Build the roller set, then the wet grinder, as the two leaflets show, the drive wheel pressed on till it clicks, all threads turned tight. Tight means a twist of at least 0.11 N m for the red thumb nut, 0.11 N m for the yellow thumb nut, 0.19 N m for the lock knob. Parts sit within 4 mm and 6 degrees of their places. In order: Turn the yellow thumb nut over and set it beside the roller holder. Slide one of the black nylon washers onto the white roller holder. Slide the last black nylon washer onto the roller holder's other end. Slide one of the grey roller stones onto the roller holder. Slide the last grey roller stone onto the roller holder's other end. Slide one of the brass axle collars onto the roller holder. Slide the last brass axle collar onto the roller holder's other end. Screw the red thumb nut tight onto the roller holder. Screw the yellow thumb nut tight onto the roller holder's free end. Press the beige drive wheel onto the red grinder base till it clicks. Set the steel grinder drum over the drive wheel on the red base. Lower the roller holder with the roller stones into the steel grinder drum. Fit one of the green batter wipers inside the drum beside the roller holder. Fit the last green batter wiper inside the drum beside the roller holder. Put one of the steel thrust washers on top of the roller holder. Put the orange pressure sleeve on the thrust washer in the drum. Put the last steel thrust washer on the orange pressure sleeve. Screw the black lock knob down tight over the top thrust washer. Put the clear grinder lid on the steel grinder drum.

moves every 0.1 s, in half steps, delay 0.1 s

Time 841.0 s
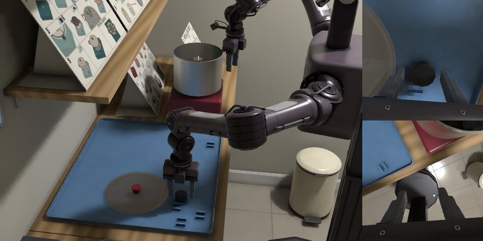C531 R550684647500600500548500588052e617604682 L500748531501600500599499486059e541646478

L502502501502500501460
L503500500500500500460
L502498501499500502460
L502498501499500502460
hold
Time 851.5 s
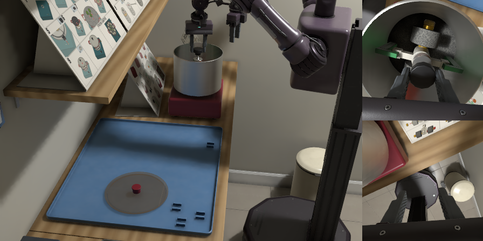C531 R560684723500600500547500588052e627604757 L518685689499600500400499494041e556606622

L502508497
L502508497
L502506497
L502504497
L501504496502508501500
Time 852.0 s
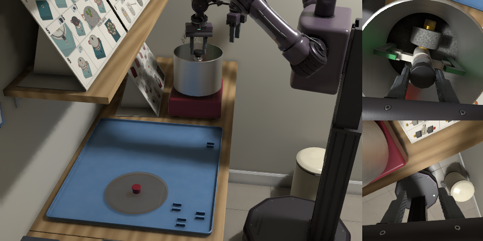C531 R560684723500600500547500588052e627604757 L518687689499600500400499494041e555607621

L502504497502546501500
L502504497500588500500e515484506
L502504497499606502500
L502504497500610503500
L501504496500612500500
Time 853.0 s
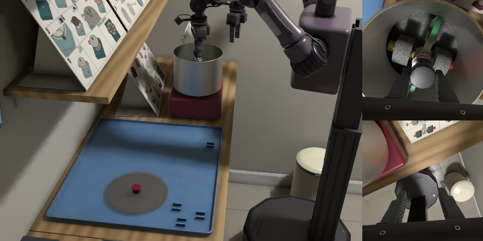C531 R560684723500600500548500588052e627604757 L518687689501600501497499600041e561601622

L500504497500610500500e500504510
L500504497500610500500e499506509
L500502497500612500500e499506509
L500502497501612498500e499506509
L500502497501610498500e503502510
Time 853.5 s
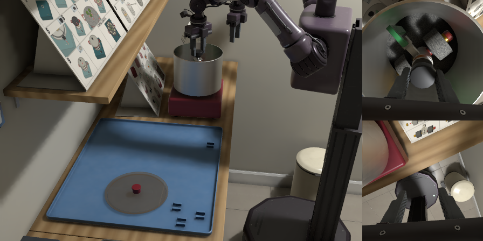C531 R560684723500600500547500588052e627604757 L518688689502600499585499553041e561602624

L500502497501610498500e503502510
L501502498501612498500e500504507
L501502498501612498500e498506506
L501502498501610498500e498506506
L501502498501612498500
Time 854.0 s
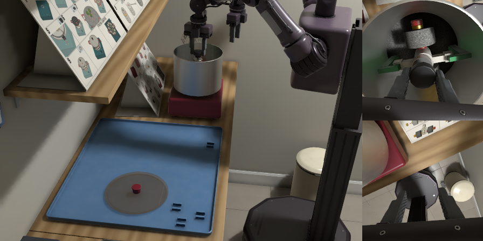C531 R560684723500600500547500588052e627604757 L518688689501600498588498453041e562601625

L501502498500612500500e513492509
L501502498500604500500
L501502498500564500500
hold
hold
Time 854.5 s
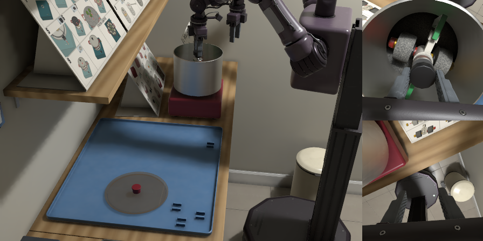C531 R560684723500600500547500588052e627604757 L518688689499600498518498402041e565599625

hold
L502502497500500500510
L502502497500500500509
hold
hold
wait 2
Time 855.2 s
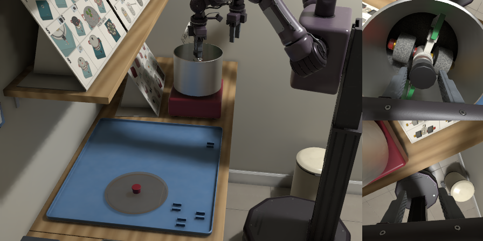C531 R560684723500600500547500588052e627604757 L518688689499600498516498401050e565599625

L502498497500476500500
L502498497500434500500
L502498497500404500500
L501498496500396500500
L500500497500396500500
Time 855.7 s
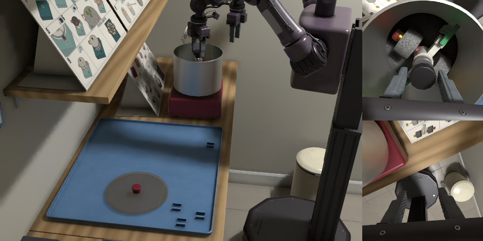C531 R560684723500600500547500588052e627604757 L518688689500600498548498412050e563601625

L502500497500394500500
L502498497500394503500
L502498497500396503500
L502498497500396500500
L502500497500396500500e486516502
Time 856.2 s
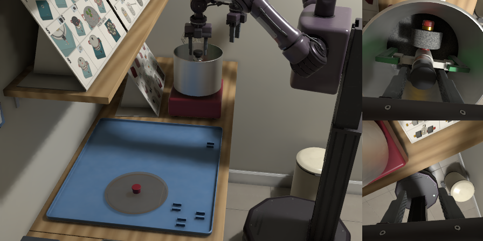C531 R560684723500600500547500588052e627604757 L518688689501600499600499494050e556607623

L502500497500396500500e497506500
L504498498500396500500e499502502
L502496497500394500500e497504500
L502498497499394502500e499504502
L502500497499396502500e500502503
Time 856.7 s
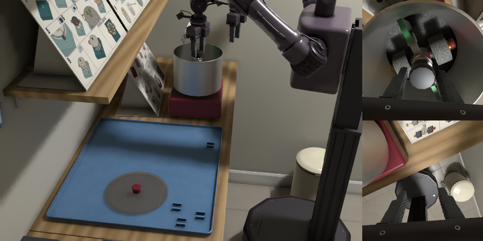C531 R560684723500600500547500588052e627604757 L518688689502600500559499581050e554608622

L501498498500396500500e500502503
L502500497500394500500e499504504
L502500497499394502500e499504504
L502498497499396502500e501502506
L502498497500396500500e501502506
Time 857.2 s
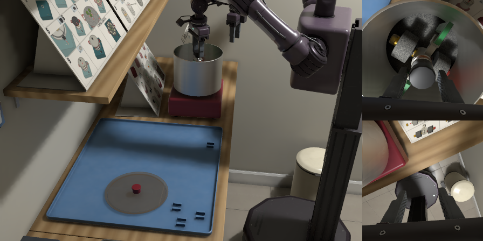C531 R560684723500600500547500588052e627604757 L518688689500600501463500593050e554608621

L502498497500394500500e501504506
L501500496500394500500e500504507
L501500496500394500500e501502508
L502498497500396500500e501502508
L502498497500396500500e500504507
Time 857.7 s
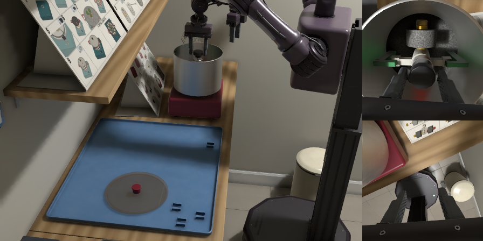C531 R560684723500600500547500588052e627604757 L518688689500600500400500509050e554608622

L502500497500394500500e500504507
L502500497500418500496
L502498497500462500500
hold
L502498497
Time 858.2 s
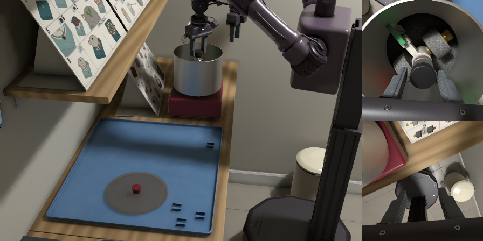C531 R560684723500600500547500588052e627604757 L518688689500600499422499438050e554609622

L502498497501500498496
hold
L502498497500500500496
hold
L502498497502524501496
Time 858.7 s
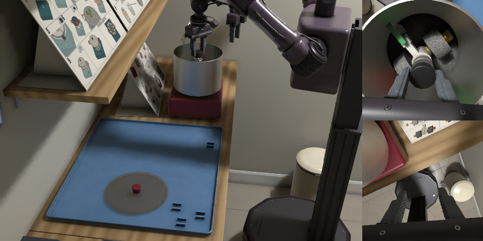C531 R560684723500600500547500588052e627604757 L518688689500600500423500436041e553609622

L502500497502568501500e515484506
L502500497500596500500
L502500497500602500500
L502500497500604500500
L502500497500604500500
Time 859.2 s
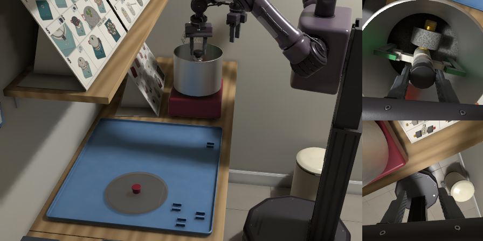C531 R560684723500600500547500588052e627604757 L518688689500600500400500504041e557605622

L502500497500604500500
L502498497500604500500e509496509
L502498497500604500500e501502506
L502498497500604500500e498504506
L502498497500604500500e501502506
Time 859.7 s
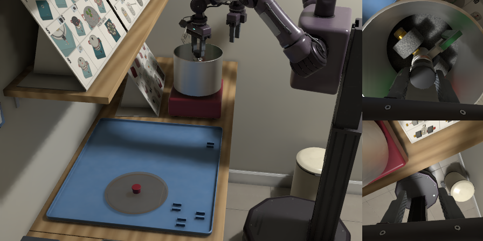C531 R560684723500600500547500588052e627604757 L518688689500600500441500581041e561602623

L502498497500604500500e501502506
L502498497500606500500e500504507
L502498497500604500500e498504506
L502498497500604500500e498504506
L502498497500606500500e501502506
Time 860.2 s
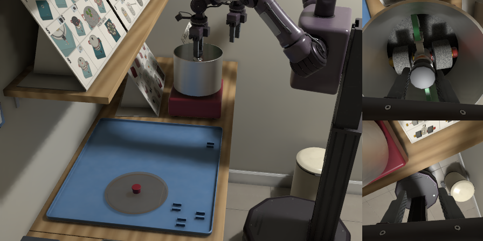C531 R560684723500600500547500588052e627604757 L518688689500600500545500589041e561601623

L502498497500604500500e500502507
L502498497500604500500e500502507
L502498497500604500500e500504507
L502498497500606500500e500504507
L502498497500606500500e500502507
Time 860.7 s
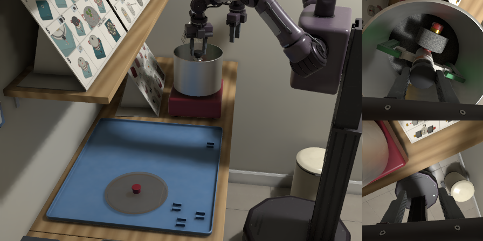C531 R560685723500600500547500588052e627604757 L518688689500600500599500510041e561601623

L502498497500604500500e500504507
L502498497500604500500e497506508
L502498497500604500500e500504507
L502498497500604500500e504500508
L502498497500606500500
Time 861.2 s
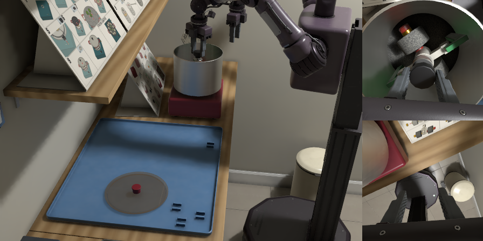C531 R560684723500600500547500588052e627604757 L518688689500600500570500428041e561601623

L502498497498582499500
L502498497498538499500
hold
L502498497500500500500
hold
hold
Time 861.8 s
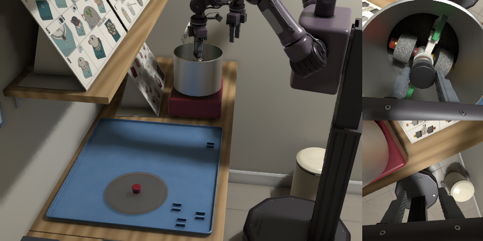C531 R560684723500600500547500588052e627604757 L518688689500600500520500402041e564599624

L502498497500500500510
L502498497500500500509
hold
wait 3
L502500497500476500500
L502500497500432500500
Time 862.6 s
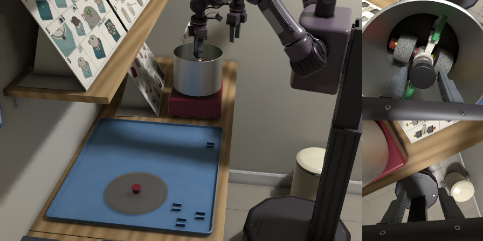C531 R560684723500600500547500588052e627604757 L518688689500600500520500402050e564599624

L501498498500404500500
L500498497500396500500
L502500497500396500500
L503500495500396500500
L502498497500394500500
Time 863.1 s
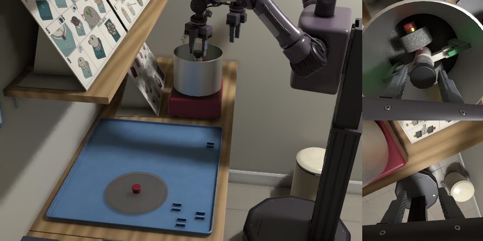C531 R560684723500600500547500588052e627604757 L518688689500600500586500449050e559604623

L502498497500396500500
L502500497500396500500e485518504
L502500497500396500500e494508505
L502498497499396502500e497506505
L502498497499394502500e498506506
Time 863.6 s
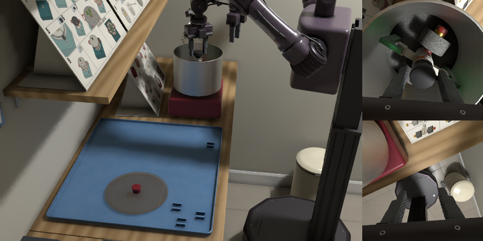C531 R560684723500600500547500588052e627604757 L518688689501600500589500546050e554608622

L502500497500394500500e501502506
L502500497500396500500e502502504
L502498497500396500500e499504504
L502498497500394500500e499504504
L501498496500394500500e501502506
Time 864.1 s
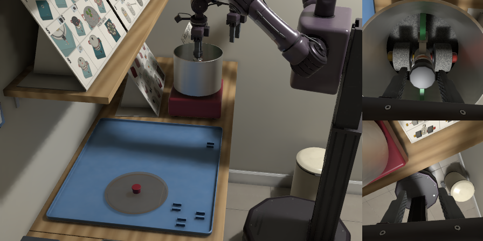C531 R560684723500600500547500588052e627604757 L518688689501600500509500600050e554608622

L502500497499396502500e501502506
L502500497499396502500e498504506
L502500497500394500500e498504506
L502498497500394500500e501502506
L502498497500394500500e501502506
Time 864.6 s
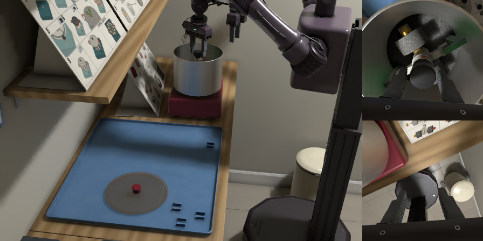C531 R560684723500600500547500588052e627604757 L518688689500600500421500561050e554608622

L502498497500396500500e499504504
L502500497500396500500e499504504
L502500497500394500500e501504506
L501498496500394500500e500504507
L501498498500420500496e503500507
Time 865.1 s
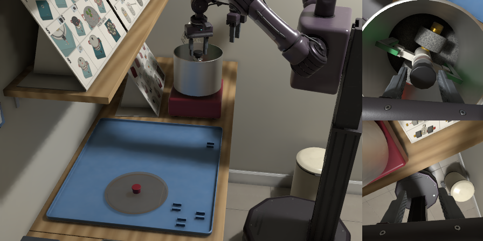C531 R560685723500600500547500588052e627604757 L518688689500600500406500465050e554608622

L502500497500462500500
hold
L502498497
L502498497500500500496
hold
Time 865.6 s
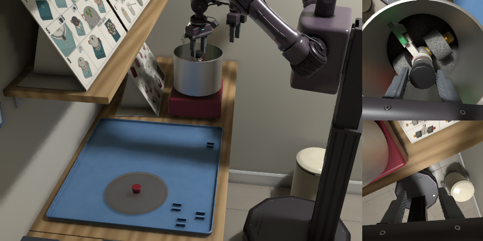C531 R560684723500600500547500588052e627604757 L518688689500600500425500433046e554608622

L502498497502500501496
hold
L502498497500524500496
L502500497500568500500
L502500497500596500500
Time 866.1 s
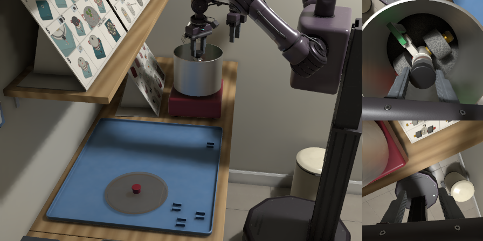C531 R560684723500600500547500588052e627604757 L518688689500600500421500439041e555607622

L502500497500604500500e525480513
L502500497500604500500
L502500497500604500500
L502500497500604500500e507498510
L502498497500604500500e501502508
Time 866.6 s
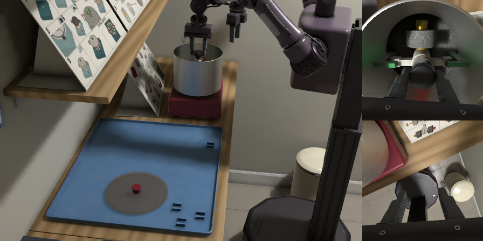C531 R560684723500600500547500588052e627604757 L518688689500600500405500530041e560602623

L502498497500604500500e500502507
L502498497500604500500e497504508
L502498497500604500500e497506508
L502498497500604500500e498504506
L502498497500604500500e498504506
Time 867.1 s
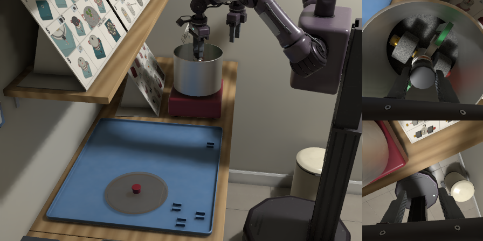C531 R560684723500600500547500588052e627604757 L518688689500600500474500597041e561602623

L502498497500604500500e500504507
L502498497500604500500e500504507
L502498497500604500500e501502508
L502498497500604500500e500502507
L502498497500604500500e500504507
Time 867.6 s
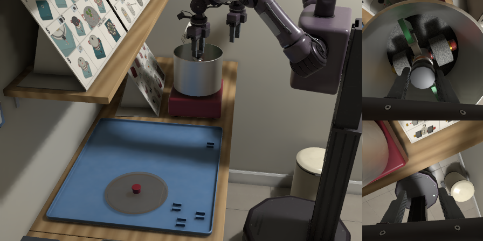C531 R560684723500600500547500588052e627604757 L518688689500600500567500575041e561601623

L502498497500606500500e500504507
L502498497500606500500e500504507
L502498497500604500500e500502507
L502498497500604500500e500504507
L502498497500604500500e500502507
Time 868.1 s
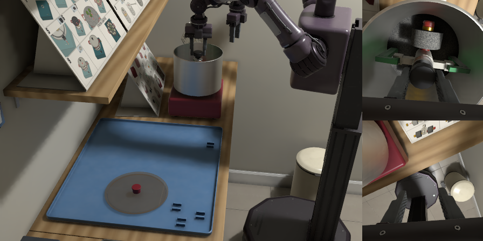C531 R560684723500600500547500588052e627604757 L518688689500600500599500484041e561601623

L502498497500604500500e501502508
L502498497500604500500
L502498497500604500500
L502498497500582500500
L502498497500538500500
